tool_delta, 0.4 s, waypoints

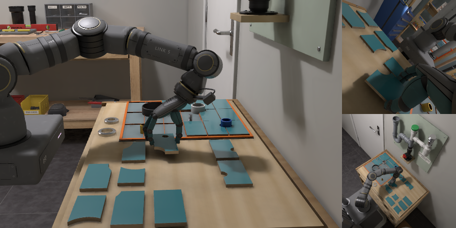R -18 359 884, -2 100 0, -99 -2 -11, 51, tips 13 8 105, 18 71 105, 4 72 105. Base. Camera 406, 0 31 95, 100 0 0

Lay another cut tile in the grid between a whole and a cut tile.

R444475466496501422485t501519498i500489499m500494499 B500500500
